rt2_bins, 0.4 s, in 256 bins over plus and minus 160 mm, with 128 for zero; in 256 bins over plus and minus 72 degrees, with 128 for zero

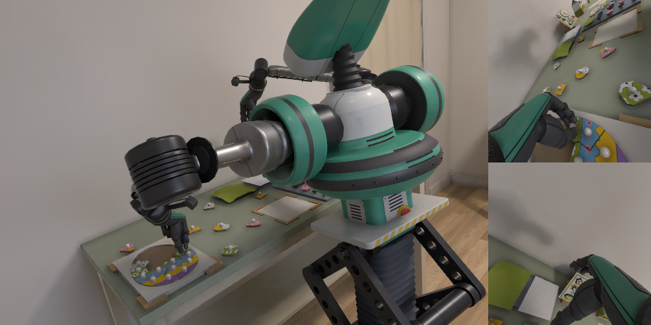R 603 -48 1122, 0 0 -100, 100 0 0, 96, tips 15 -12 123, 21 106 124, 4 106 125, -13 107 122, -28 104 102. L 324 405 882, 2 1 -100, -80 60 -1, 5, tips 14 -36 124, 23 -55 126, 6 -57 126, -10 -41 61, -21 -40 55. Base. Camera -553 618 1354, 85 -44 -28, -50 -85 -17

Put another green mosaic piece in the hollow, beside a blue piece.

0 128 128 128 128 128 128 0 128 128 128 128 128 128 128 128 128 128 128 128 128 128 128 128 128 127 128 128 128 230 128 134 129 129 124 129 128 124 129 128 128 128 128 128 128 128 128 128
